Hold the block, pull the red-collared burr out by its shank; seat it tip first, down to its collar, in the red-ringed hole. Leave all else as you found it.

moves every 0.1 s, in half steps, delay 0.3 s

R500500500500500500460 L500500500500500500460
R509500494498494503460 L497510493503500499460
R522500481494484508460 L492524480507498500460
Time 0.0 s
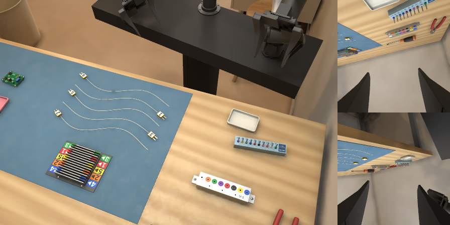C556 R475675459552544427585476547075 L560654397454552428582492443075

R539500464489472517460 L488546461513492499460
R551500445480462523473 L485566444517488500476
R560502432475458526500 L485580429520482499500
R564504423474456528500 L486588418521476497500
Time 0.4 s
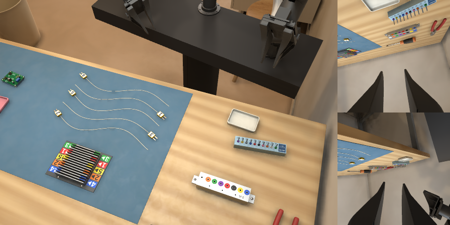C556 R478676457556545430583480553016 L559656395455554429582494443022

R568504418474458528500 L485590415519472496500
R568506413472462527500 L490590416519470496500
R569512412470464526500 L492586427521472495500
R568516411470464526500 L497574437516474494500
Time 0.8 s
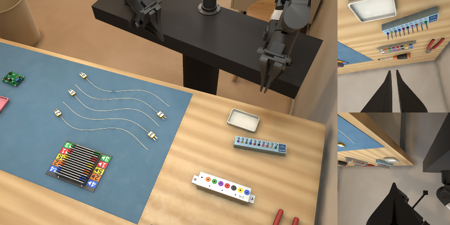C556 R489676444566545440567503575000 L556671381465563431589499454008

R566518410470466526500 L498552450511480495500
R566516407469468525500 L499536463507484497500
R565518404470470523500 L497522476504490498500
R562520402470470523500 L496510488
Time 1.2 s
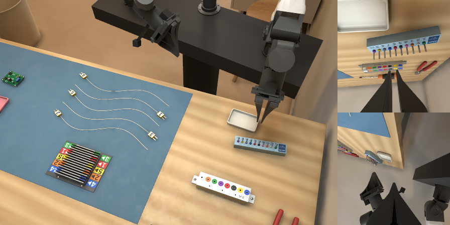C556 R501678428571546447545528585000 L555685367479571433596500471008

R562526402470472523500 L499502494500498500500
R565530404470472523500
R568532406470472523500
R571532403470472523500
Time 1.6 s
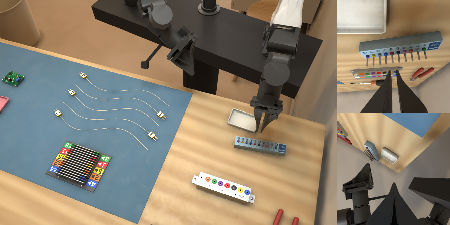C556 R513681409574547452522550583000 L555689363484573434597500476008

R572532401470472523500
R570534405471474521500
R563534415472476520500
R554534428476478518500
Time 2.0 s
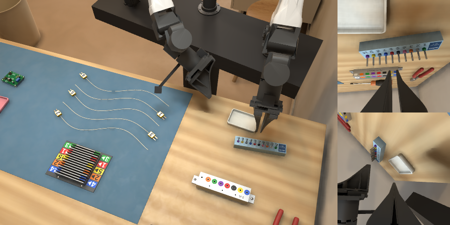C556 R526685390576548455499569573000 L555689363484573434597500476008

R544530445481484514500
R534524460488488511500
R524518475493492507500
R513510487497496505500
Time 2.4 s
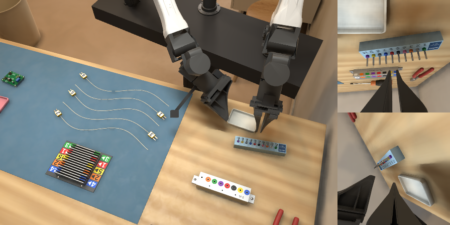C556 R537690374576549458481580557000 L555689363484573434597500476008

hold
R502506501
hold
hold
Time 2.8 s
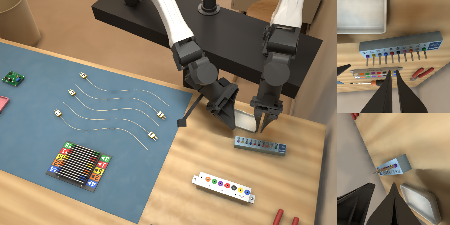C556 R541692370576550459475581553000 L555689363484573434597500476008

R510512500500498500500 L497500493
R519514496498496499500 L496500488499496502500
R529518489496494499500 L493504481499494502500
R538524483496492499500 L491506474496492502500
R538528483496492499500 L491512477496494502500
R531528490496494499500 L496518488499494502500
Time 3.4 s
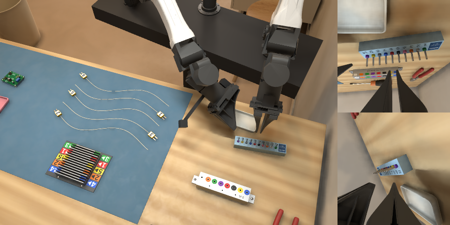C556 R542692369577549459475582552000 L555690363484573434597500477008

R521526495 L498516496
R512524496 L498512499
R506526499503500502500 L499510502
R498532506508502503500
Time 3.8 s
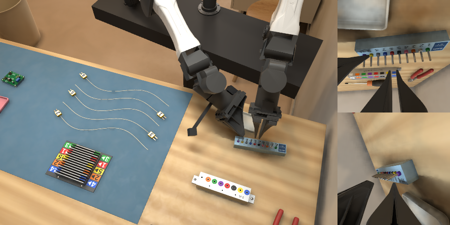C556 R548696366579547460474584548000 L553692360486572432598501481008

R492556516516502508500 L501506503
R483588525525502512500
R475618536532504517500
R472646551540504520500
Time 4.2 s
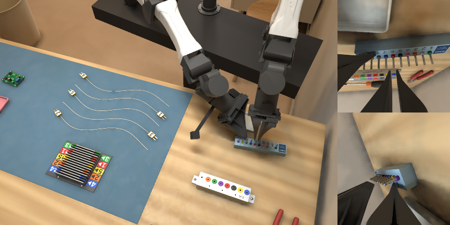C556 R549697365579547460474584547000 L553693359486572432598501481008

R464656553543506522500
R468656558
hold
hold
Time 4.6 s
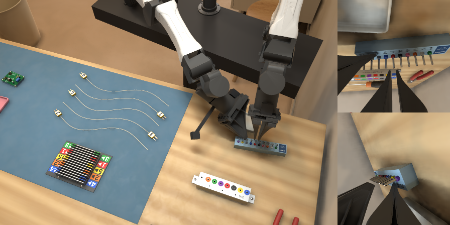C556 R549698364578548461474583549000 L553693359486572432598501481008

hold
R465658556
L504510501500498500500
L507516500500496500500
L504518501
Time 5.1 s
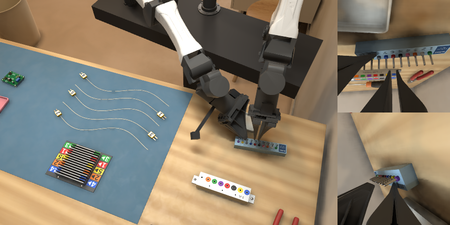C556 R550698365578548461474583549000 L553693359486572432598501481008

L500518500
L498516499500500500500
L502516501
hold
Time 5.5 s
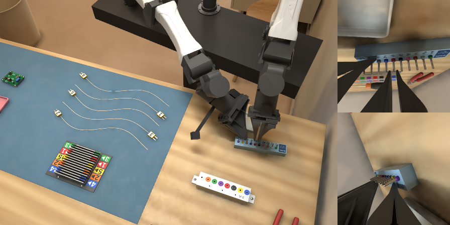C556 R550698365578548461474583549000 L554695359487572432598501482008

hold
hold
L500504500500500500492
hold
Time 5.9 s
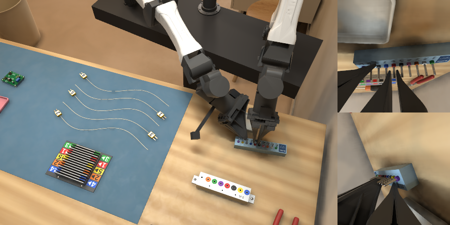C556 R550698365578548461474583549000 L553697359486572432598501482008

hold
hold
hold
hold
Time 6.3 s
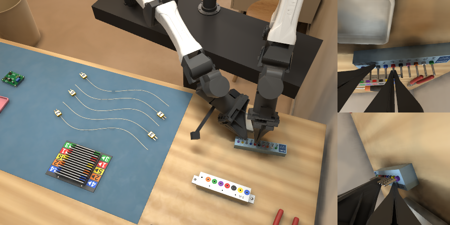C556 R550698365578548461474583549000 L554697359487572432598501482002

L496482488494500501500
L494464477488500504500
L495456475
L494452477
L497454483491500503500
L497460491494502501500
L499466494497502501500
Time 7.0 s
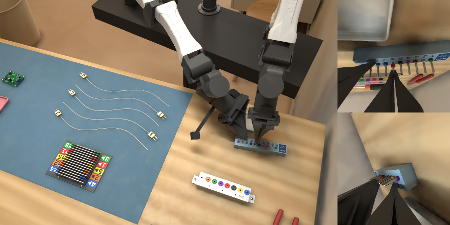C556 R550698365578548461474583549000 L554695359487572432598501482002

L502474501500500500500
L501484506
hold
L501494498
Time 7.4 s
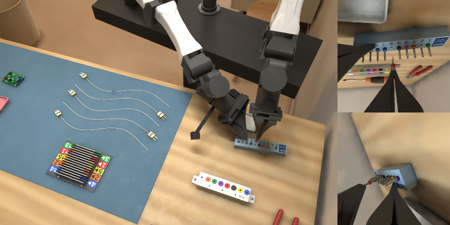C556 R550698365578548461474583549000 L553689358486571431598501482002

hold
R467648552540506520500 L496494495
R479608539529504515500 L488490485500504500500
R491560520516502508500 L477486473503508499500
R500520507503500502500 L463482451503514499500
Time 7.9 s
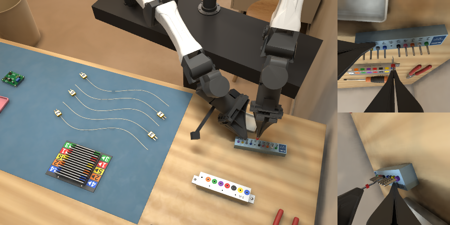C556 R550698365578548461474583549000 L554689359486571431598501482002

R507484497492500497500 L453482437503516499500
R500462500 L446484430503516499500
R488446511 L442488432501516498500
R469434527500498500500 L442496429501518498500
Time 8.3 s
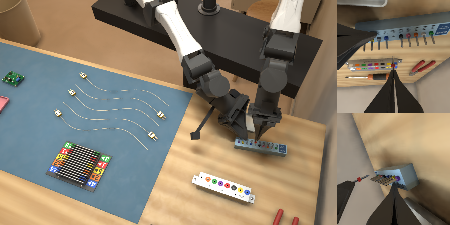C556 R550697364579546460474584547000 L550686354483572432597501478002

R450430541500498500500 L444506426503518499500
R436442544500500500500 L449516429503516499500
R433462542500502500500 L454520440503512499500
R445486535 L466522458500506500500
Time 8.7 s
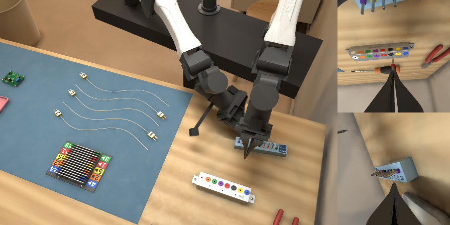C556 R547694367579547460474584547000 L540683340477572434595501468002

R461500529 L481522470500500500500
R478504519 L492526487
L496524495501500498500
L498514499
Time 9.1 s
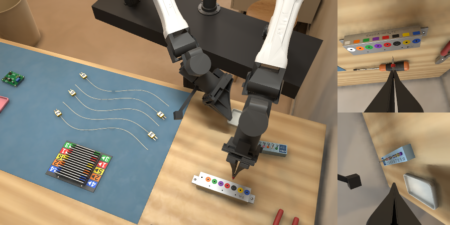C556 R536685374579547460474584547000 L532686329472572437592501461002

L498508499
hold
hold
L496512507503500499500
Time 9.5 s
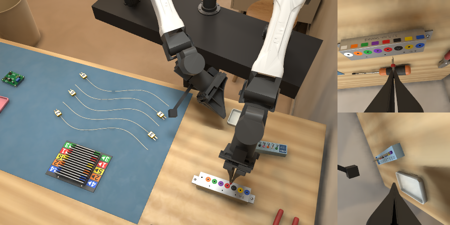C556 R533688377578548461474583549000 L531690327473573437592501461002

L490516510503498499500
L492518509
L496518507
hold
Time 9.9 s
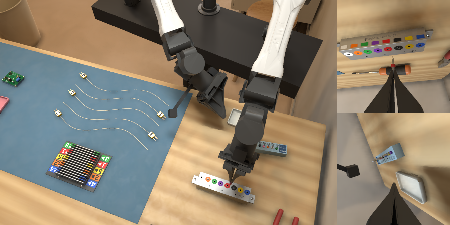C556 R533688377578548461474583549000 L530690327472573437592501461002

hold
hold
L500510500502498501500
L502514501
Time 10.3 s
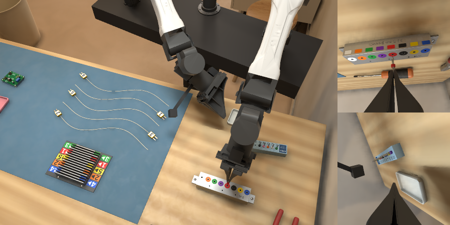C556 R533688377578548461474583549000 L530692328473573437592501462002

L499514502
L499512502
hold
hold
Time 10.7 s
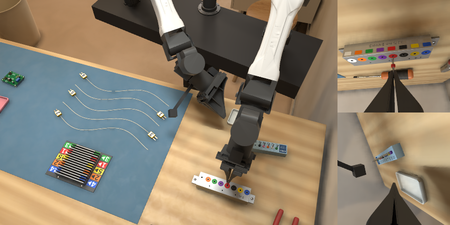C556 R533688377578548461474583549000 L530693328473573437593502463002

hold
L501516503
L502522501
L503526502503498499500
L498526506503498499500
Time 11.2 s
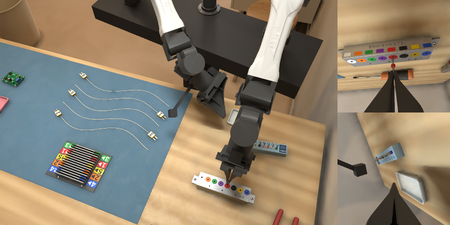C556 R533688377578548461474583549000 L530693328473573437593502462002

L505530513507498497500
L509536523511498495500
L511542529514500493500
L514546533516500494500
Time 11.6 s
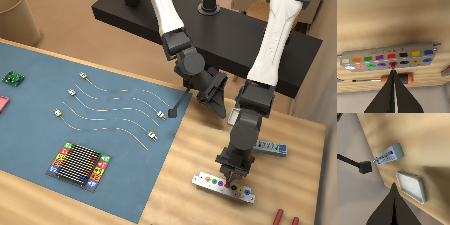C556 R533688377578548461474583549000 L529697328473573437593502463002

L509532523511500495500
L499516512504500498500
L503514507
hold
L502514508503500499500
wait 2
L501508506503500499521
L502500501500500500500
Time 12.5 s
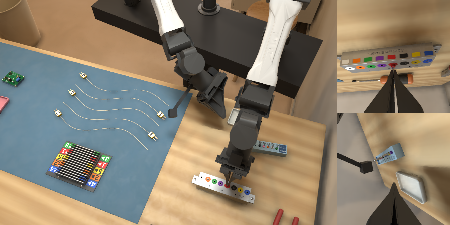C556 R533688377578548460474583549000 L530696328473572436593502463002

hold
L499502504
hold
hold
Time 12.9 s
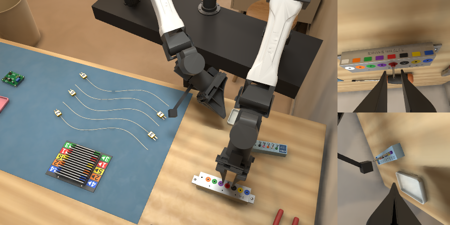C556 R533688377578548460474583549000 L530696328473572436593502463023

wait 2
R498484499498498499540 L502484504500500500522
R498484499498498499540 L503470509
R501484498498500499540 L509456523
R502482497496500499520 L518450534
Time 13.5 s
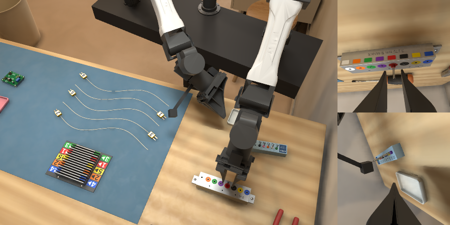C556 R533688377578548460474583549000 L530697328473573436593502463023

L520454545
L522466546
L518480541
L514490533
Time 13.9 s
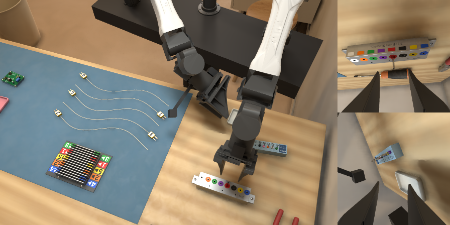C556 R534688377578549461473583549045 L532690331474573436593502464045

L510494521
hold
hold
hold
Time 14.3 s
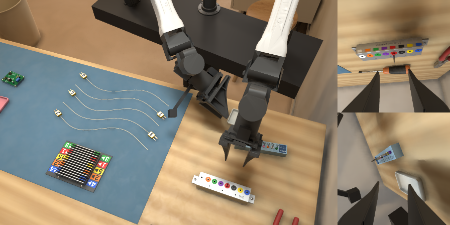C556 R533688377578549461473583549045 L534685339473572436593502463045

hold
hold
hold
hold
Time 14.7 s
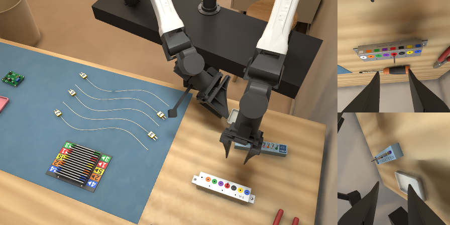C556 R533688377578549461473583549045 L535685340474573436593502464045

hold
hold
hold
hold
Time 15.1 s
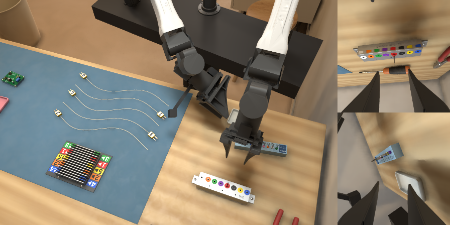C556 R533688377578549461473583549045 L535685340474573436593502463045

hold
hold
hold
hold
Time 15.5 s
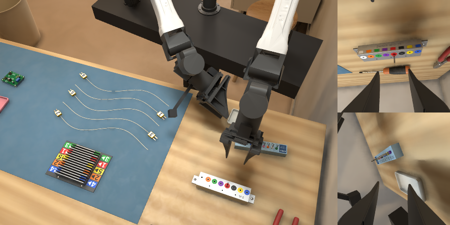C556 R533688377578549461473583549045 L535685340474573436593502463045

done
